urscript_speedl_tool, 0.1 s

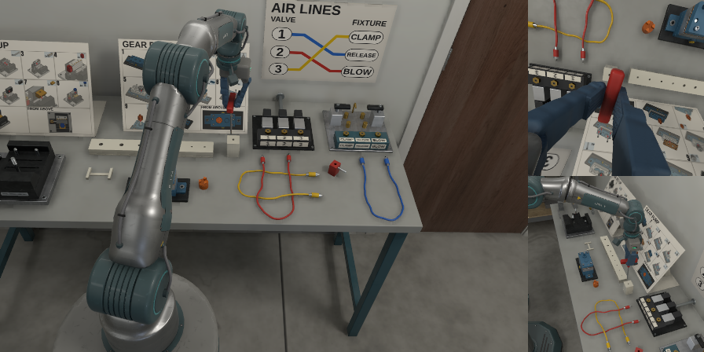R -53 863 1086, -1 100 -1, -100 0 9, 17. Camera 1928, 4 73 68, 100 -6 0

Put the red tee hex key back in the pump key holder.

speedl(in_tool([-0.009, -0.015, 0.077, 0.03, 0.02, -0.22]), a=5)
rq_move(255)
